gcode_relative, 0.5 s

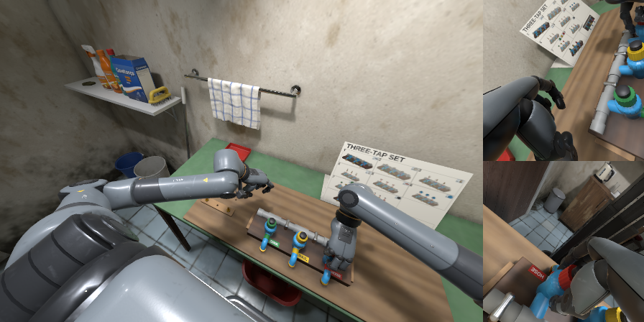R 415 -146 111, 1 1 -100, -100 -7 -1, 37, tips 17 19 124, 26 74 125, 6 73 125, -14 43 57. L 465 162 180, 1 0 -100, -81 58 0, 22, tips 17 -20 108, 26 -73 109, 6 -44 75, -13 -40 66. Base. Camera 122 39 701, 63 35 -69, 48 -88 0

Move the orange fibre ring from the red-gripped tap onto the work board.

T1 G91 G1 X-0.4 Y0.1 Z17.7 A0.0 B0.0 C0.0 S22.1
T1 M100 (thumb) 0.0 3.6 -1.0
T1 M100 (index) -1.0 -1.9 -0.7
T1 M100 (middle) 0.0 -1.2 -0.9
T2 G91 G1 X0.0 Y0.0 Z0.0 A0.0 B0.0 C0.0 S21.9
